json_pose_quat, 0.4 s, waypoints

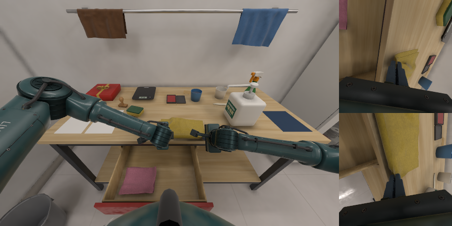R 482 -175 776, 67 1 -74, 74 0 67, 2. L 496 28 774, 67 1 -74, 74 0 67, 3. Base. Head 0 38. Camera 116 0 1212, 79 0 -62, 0 -100 0
{"right": {"position": [0.482, -0.175, 0.776], "rotation": [0.251, 0.659, 0.661, 0.258], "gripper": 0.002}, "left": {"position": [0.496, 0.028, 0.774], "rotation": [0.251, 0.659, 0.661, 0.255], "gripper": 0.003}, "base": [0.000, 0.000, 0.000], "head": [-0.001, 0.663]}

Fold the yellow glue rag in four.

{"right": {"position": [0.481, -0.175, 0.775], "rotation": [0.252, 0.660, 0.660, 0.256], "gripper": 0.003}, "left": {"position": [0.494, 0.028, 0.773], "rotation": [0.248, 0.660, 0.661, 0.257], "gripper": 0.004}}
